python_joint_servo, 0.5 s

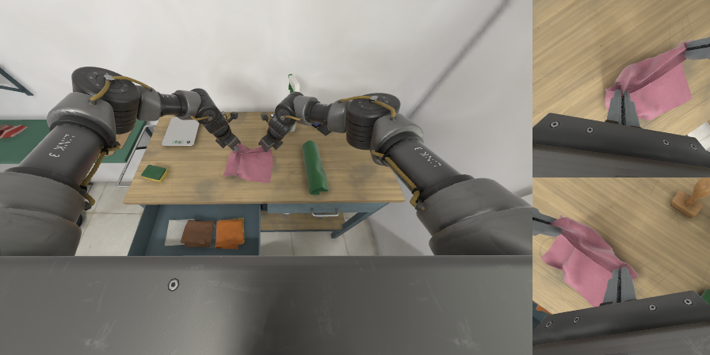R joints 78 1 -106 55 -49 -4 98, 656 -1 942, 25 26 -93, 72 -69 0, 3. L joints 87 14 -125 66 -38 7 103, 658 141 941, 20 -22 -95, -72 -70 1, 3. Torso joints 893. Base. Head 0 59. Camera 118 0 1573, 52 0 -86, 0 -100 0
right.servo_j([1.355, 0.025, -1.846, 0.955, -0.850, -0.074, 1.703])
right.gripper.move(0.003)
left.servo_j([1.511, 0.244, -2.186, 1.158, -0.663, 0.126, 1.806])
left.gripper.move(0.003)
torso.move(0.893)
base.move(0.000, 0.000, 0.000)
head.move(-0.001, 1.028)

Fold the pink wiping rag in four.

right.servo_j([1.331, 0.071, -1.796, 1.179, -0.906, -0.255, 1.881])
right.gripper.move(0.005)
left.servo_j([1.525, 0.333, -2.183, 1.334, -0.640, 0.049, 1.763])
left.gripper.move(0.000)
